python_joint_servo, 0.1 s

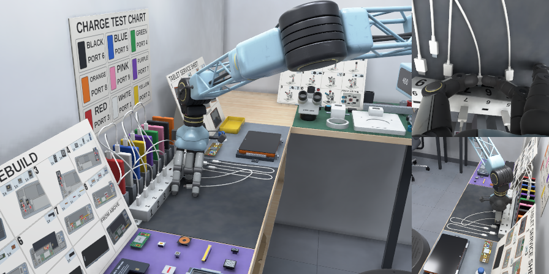R joints -34 88 -65 92 -88 -65 33, 771 -64 5, 5 4 -100, 3 100 4, 5, tips 0 -16 158, 30 114 166, 0 12 160, -30 111 168. Torso joints 599. Base. Camera 640 1054 574, 7 -93 -36, -100 -8 1
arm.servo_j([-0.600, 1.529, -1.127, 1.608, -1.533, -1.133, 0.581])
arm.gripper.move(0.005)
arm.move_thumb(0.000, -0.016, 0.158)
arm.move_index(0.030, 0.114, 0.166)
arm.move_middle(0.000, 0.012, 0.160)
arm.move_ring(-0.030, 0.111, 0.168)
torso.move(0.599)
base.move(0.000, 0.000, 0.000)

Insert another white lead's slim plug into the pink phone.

arm.servo_j([-0.600, 1.530, -1.126, 1.608, -1.533, -1.132, 0.582])
arm.gripper.move(0.000)
arm.move_thumb(0.000, -0.014, 0.157)
arm.move_index(0.030, 0.110, 0.168)
arm.move_middle(0.000, 0.007, 0.158)
arm.move_ring(-0.030, 0.109, 0.169)
